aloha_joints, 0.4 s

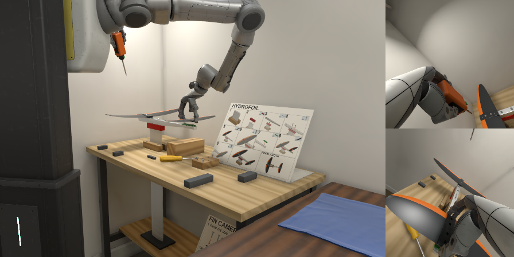R joints 63 80 -106 100 -40 10 114, 543 -333 195, 1 1 -100, 66 75 1, 75, tips 11 3 134, 26 94 135, 7 94 135, -11 46 60. L joints 118 60 -114 129 29 -48 103, 635 34 549, 39 -9 -92, -82 42 -39, 36, tips 14 -25 134, 26 -76 136, 7 -77 136, -12 -67 130. Torso joints 883. Base. Camera -829 -554 391, 97 14 -17, 15 -99 0
[2.051, 1.041, -1.985, 2.245, 0.510, -0.832, 1.792, 0.34, 0.014, -0.025, 0.134, 0.026, -0.076, 0.136, 0.007, -0.077, 0.136, -0.012, -0.067, 0.130, 1.107, 1.405, -1.849, 1.749, -0.692, 0.182, 1.983, 0.72, 0.011, 0.003, 0.134, 0.026, 0.094, 0.135, 0.007, 0.094, 0.135, -0.011, 0.046, 0.060, 0.883, 0.000, 0.000, 0.000]

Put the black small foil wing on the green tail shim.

[2.053, 1.042, -1.985, 2.247, 0.511, -0.833, 1.792, 0.20, 0.021, -0.062, 0.121, 0.023, -0.057, 0.130, 0.005, -0.061, 0.130, -0.012, -0.066, 0.130, 1.098, 1.399, -1.845, 1.746, -0.691, 0.177, 1.978, 0.58, 0.012, 0.021, 0.134, 0.025, 0.084, 0.135, 0.007, 0.085, 0.134, -0.011, 0.045, 0.061, 0.883, 0.000, 0.000, 0.000]
